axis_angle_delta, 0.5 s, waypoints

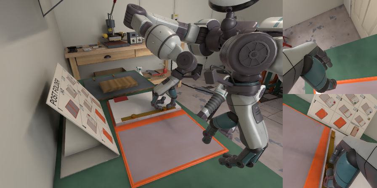R 608 -2 24, 0 2 -100, 92 -40 -1, 9, tips 24 34 133, 27 73 135, 9 54 93. L 705 334 109, 10 -43 -90, 7 -90 44, 41, tips 22 -28 153, 30 -88 154, 6 -89 154. Base. Camera 1020 471 434, -46 -76 -46, -84 54 -5

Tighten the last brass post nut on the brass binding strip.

right position: -0.4 0.3 -0.2; rotation: 0.00 0.02 -1.00 63.9; gripper: 0.0; thumb: 0.1 0.4 -0.1; index: 0.1 -0.3 -0.2; middle: 0.0 0.0 -0.5
left position: 0.0 0.1 0.0; rotation: -0.98 0.15 -0.14 0.1; thumb: 0.0 0.0 0.0; index: 0.0 0.0 0.0; middle: 0.0 0.0 0.0
base: 0.0 0.0 0.0
